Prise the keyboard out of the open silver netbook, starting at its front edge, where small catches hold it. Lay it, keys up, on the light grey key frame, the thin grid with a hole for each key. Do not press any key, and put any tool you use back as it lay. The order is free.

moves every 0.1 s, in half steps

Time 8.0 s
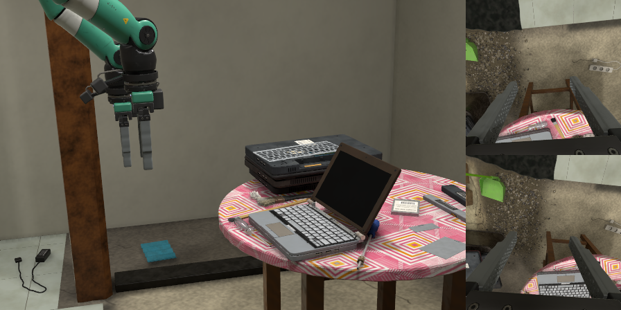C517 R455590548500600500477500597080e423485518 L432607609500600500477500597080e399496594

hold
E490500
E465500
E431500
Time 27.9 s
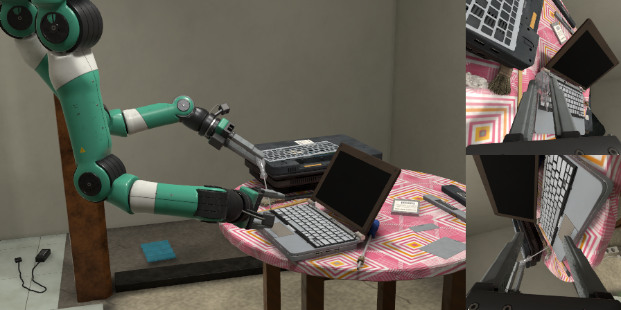C517 R521630581552537577461591483060e431597547 L515622653582555486539427445018e405587645

L522506490
L511506497
L505504497499502502500
L504508493
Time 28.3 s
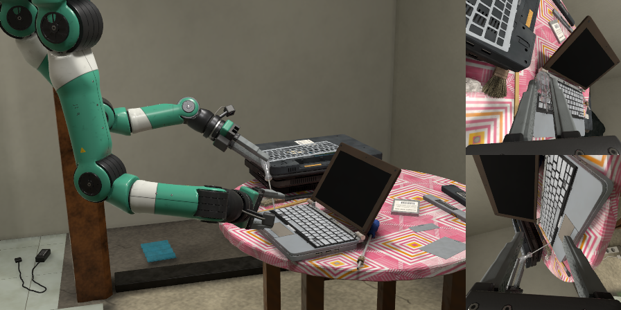C517 R521630581552537577461591483060e431597547 L517623651582555485539427444018e408586645

L505510491
L502512494500500500500
L497510497
L493506496
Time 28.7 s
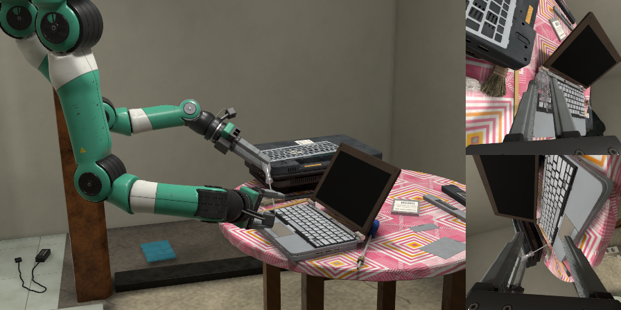C517 R521630581552537577461591483060e431597547 L518625650582555484539427444018e409585645

L491502495
L489502494
hold
hold
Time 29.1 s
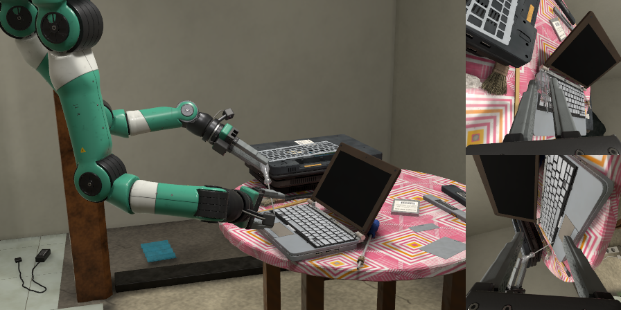C517 R521630581552537577461591483060e431597547 L517625650582555485539427444018e407587644

hold
hold
L501498498
L504494499
L509488490
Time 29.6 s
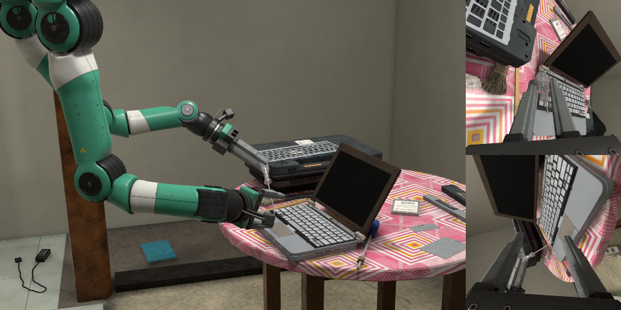C517 R521630581552537577461591483060e431597547 L517625650582555485539427444018e407586644

L516486478
L526488452
L533496431
L529500436
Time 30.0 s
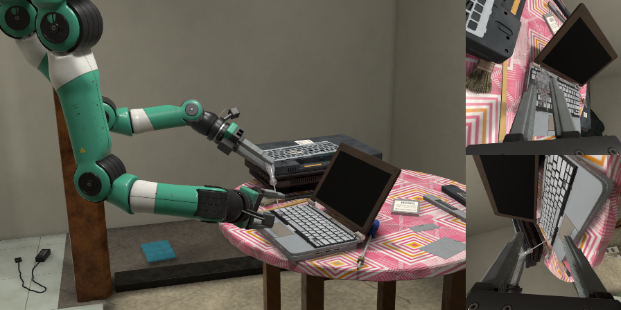C517 R521630581552537577461591483060e431597547 L521623641582556484539427444018e410585642

L520504456
L509510480
L502512492
L497510497
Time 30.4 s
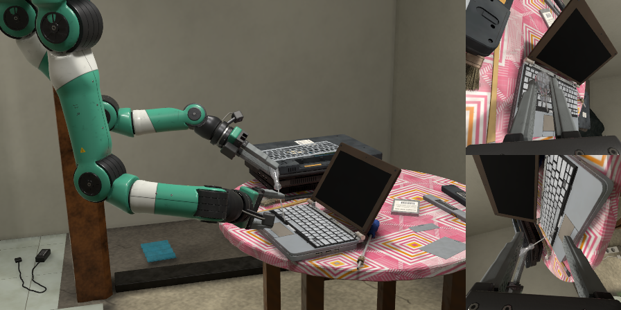C517 R521630581552537577461591483060e431597547 L523625637582555484539427444018e412584640

L495506496
L490502497
L489500496
hold
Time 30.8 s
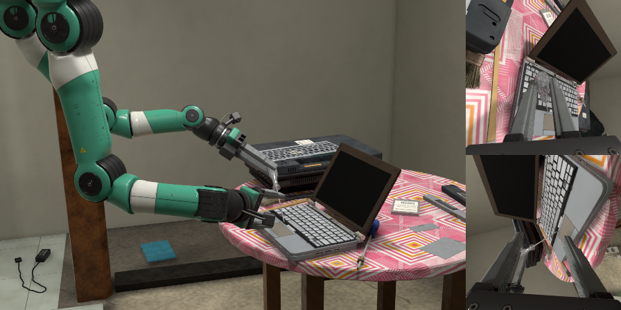C517 R521630581552537577461591483060e431597547 L522625637582555485539427444018e411585639

hold
L497502497
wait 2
L501498498
L504494499
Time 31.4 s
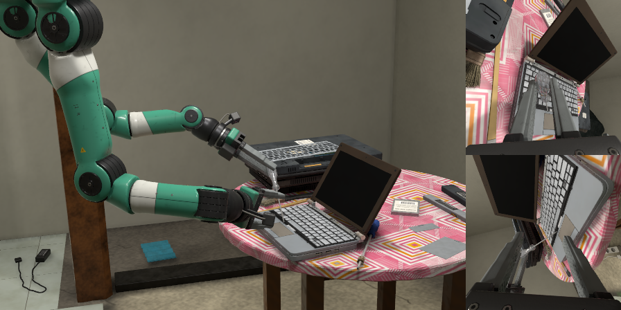C517 R521630582552537577461591483060e431597547 L522625637582555485539427444018e410585639

L509490490
L516486478503504499500
L521486461503504497500
L525490447504504495500
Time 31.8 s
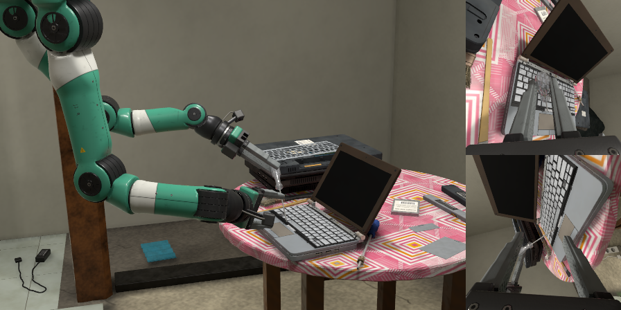C517 R521630581552537577461591483060e431597547 L524623633582555484537427442018e412584638

L526492437504504495500
L526496439506504496500
L520498450504504495500
L515504465503504497500
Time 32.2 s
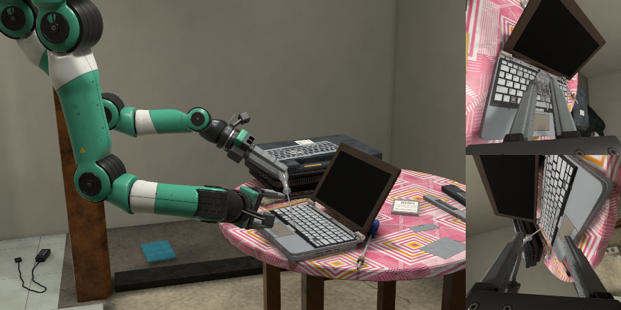C517 R521630581552537577461591483060e431597547 L528622623583553483534428440018e416581634

L508510482
L502512492
L497510497
L492506498
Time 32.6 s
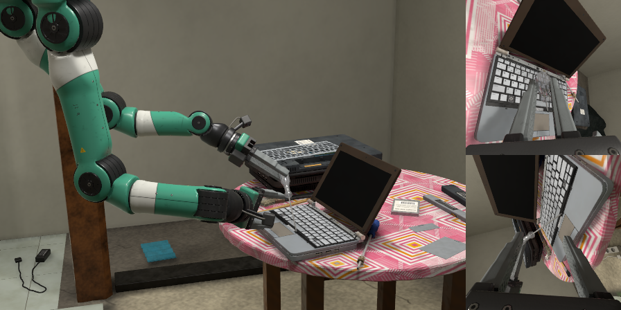C517 R521630581552537577461591483060e431597547 L529624621583552483533428439018e417581633

L490502497
L489502496
L491502495
hold
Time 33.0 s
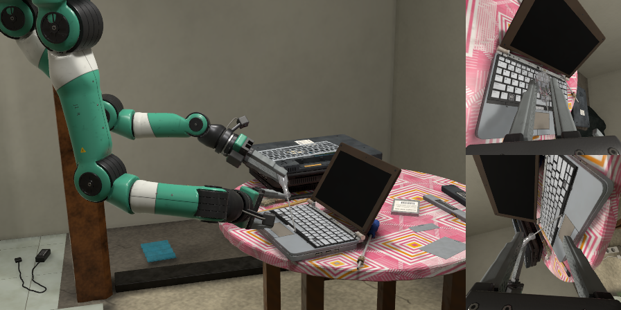C517 R521630581552537577461591483060e431597547 L527624621584552484533428439018e415582633

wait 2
L501498498
L504494499
L509488490
L514484477500502500500
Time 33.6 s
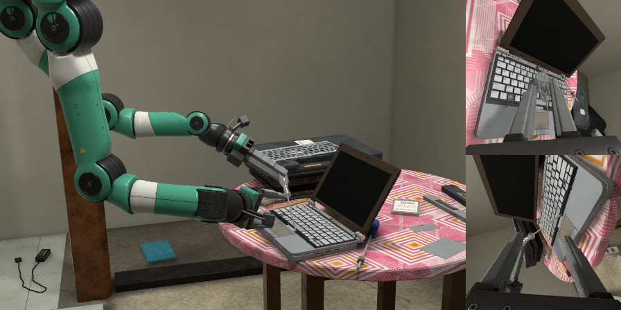C517 R521630581552537577461591483060e431597547 L528623621583553483533428439018e416581633

L519486462503504497500
L524490451504504495500
L526494445504504495500
L525496443504504495500
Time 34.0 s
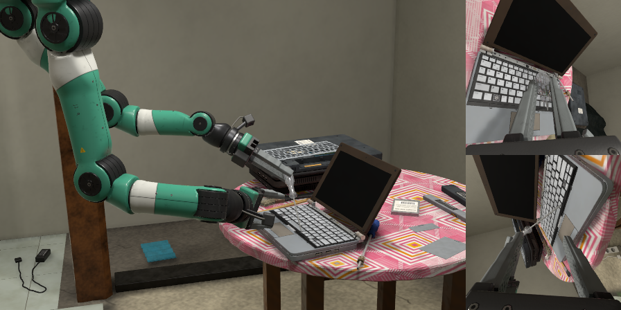C517 R521630581552537577461591483060e431597547 L532621613584551482530428437018e420578630

L519500454503504497500
L512504468
L507508483503502499500
L502512492
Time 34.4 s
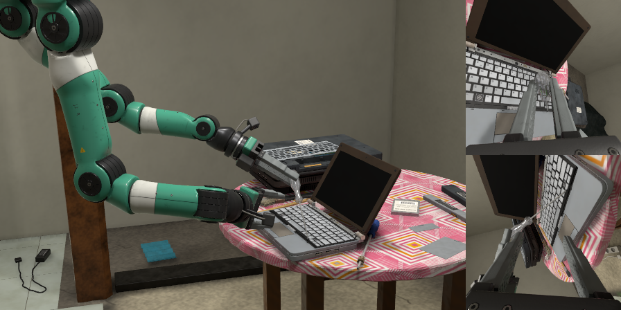C517 R521630581552537577461591483060e431597547 L534622607585550482528429435018e424574626

L497510497
L492506498
L490502497
L491502495
